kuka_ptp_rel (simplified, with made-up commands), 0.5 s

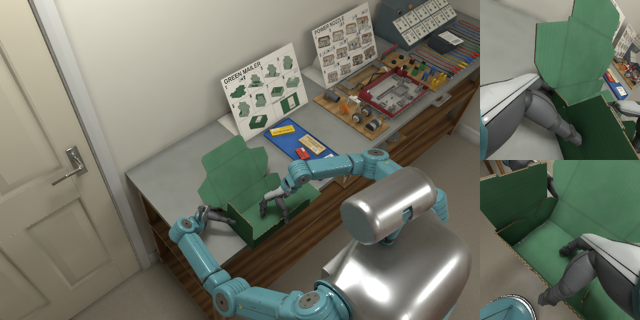R joints 70 29 -73 100 65 -71 63, 467 -24 43, -44 30 -85, 89 24 -38, 96, tips 15 -8 123, 21 101 126, 5 105 126. L joints 54 17 -20 55 80 -82 23, 579 107 62, -48 -80 -36, -84 30 45, 94, tips 15 8 124, 21 -102 125, 4 -102 125. Torso joints 272. Base. Camera -58 605 1336, 49 -42 -76, -66 -76 0

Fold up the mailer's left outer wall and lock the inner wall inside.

R: PTP_REL {A1 -0.01, A2 -0.03, A3 0.01, A4 -0.08, A5 0.02, A6 0.01, A7 -0.05}
R: GRIP(95.5)
R: SET_middle({middle_x -0.8, middle_y 1.3, middle_z -1.2})
L: PTP_REL {A1 -7.32, A2 3.72, A3 1.94, A4 14.86, A5 -0.12, A6 -0.79, A7 16.30}
L: GRIP(93.5)
L: SET_index({index_x -0.9, index_y 1.3, index_z 0.6})
